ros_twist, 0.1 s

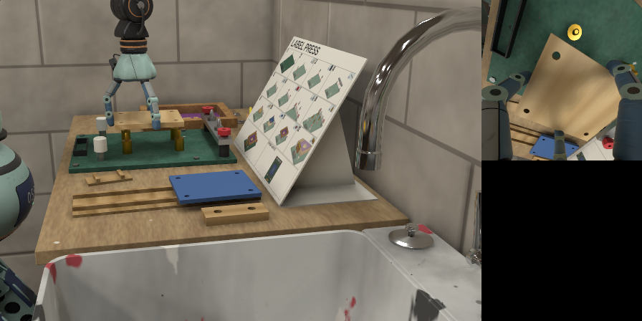R 298 97 90, 0 -1 -100, 100 1 0, 131, tips 0 -57 149, 73 36 146, -74 37 145. Base. Camera 266 -1184 391, 20 93 -30, 98 -21 1

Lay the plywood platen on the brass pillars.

twist: {linear: {x: 0.020, y: 0.078, z: -0.035}, angular: {x: 0.00, y: 0.00, z: 0.00}}
gripper: {position: 0.117}
thumb: {thumb_x: 0.000, thumb_y: 0.000, thumb_z: 0.000}
index: {index_x: 0.000, index_y: 0.000, index_z: 0.000}
middle: {middle_x: 0.000, middle_y: 0.000, middle_z: 0.000}
cmd_vel: {linear: {x: 0.000, y: 0.000}, angular: {z: 0.00}}
